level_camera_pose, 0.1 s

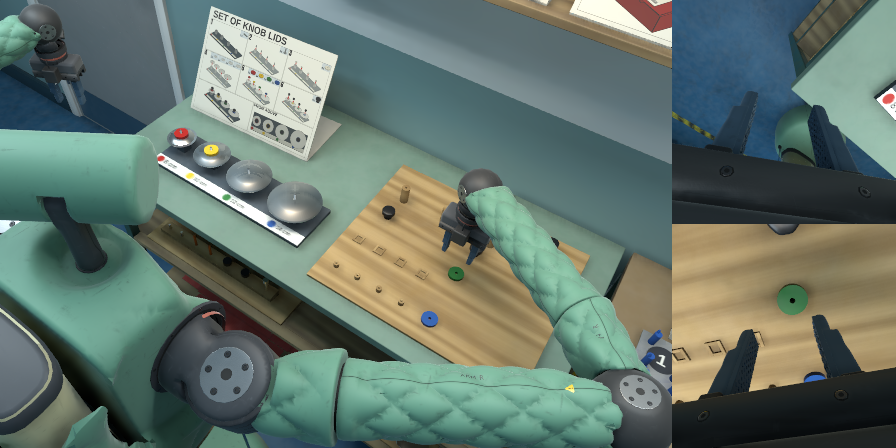R 320 1028 773, -1 100 0, 82 1 -57, 52. L -644 942 1172, 0 100 0, 99 0 -10, 48. Base. Camera 1124, 3 77 64, 100 -4 0
R580757443499600500582501443052 L339736543500600500599500490048 B500500500

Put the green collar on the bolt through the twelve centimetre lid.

R582762442500600500582500443052
